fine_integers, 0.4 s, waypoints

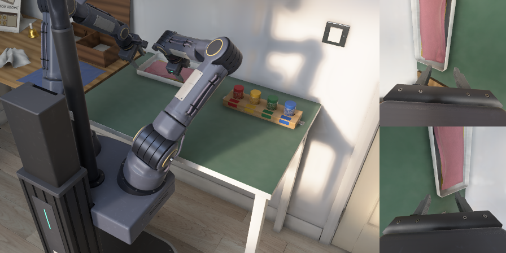R 553 -13 117, 57 2 -82, 82 3 57, 61. L 544 212 113, 56 2 -83, -83 -3 -56, 55. Base. Camera -648 -713 912, 69 38 -61, 50 -87 2
55288,-1285,11687,18443,19124,6058,6085,54429,21166,11279,-19165,18481,-5668,5508,0,0,0

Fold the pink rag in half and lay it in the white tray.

49983,-2493,16287,19829,20579,3883,8045,48919,21916,15879,-20598,19869,-3595,7999,-9,18,1
